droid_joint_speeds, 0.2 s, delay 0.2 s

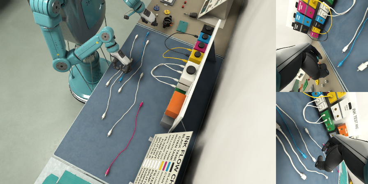R joints 5 18 -26 132 -21 -103 19, 373 -243 97, -4 -37 -93, 100 -10 -1, 11, tips 17 29 106, 18 65 108, 6 44 74. L joints 25 19 -49 121 -11 -105 32, 415 148 99, 4 37 -93, -100 10 0, 11, tips 18 -29 107, 17 -66 107, 6 -44 74. Torso joints 393. Base. Camera 604 -792 1088, -9 42 -90, 94 33 6

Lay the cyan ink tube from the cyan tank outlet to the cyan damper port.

[-0.12, 0.00, -0.04, -0.28, -0.09, 0.35, 0.18, 0.89, 0.000, 0.000, 0.000, 0.000, 0.000, 0.000, 0.000, 0.000, 0.000, -0.13, 0.01, -0.05, -0.27, -0.11, 0.33, 0.14, 0.88, 0.000, 0.000, 0.000, 0.000, 0.000, 0.000, 0.000, 0.000, 0.000, 0.000, 0.000, 0.000, 0.00]
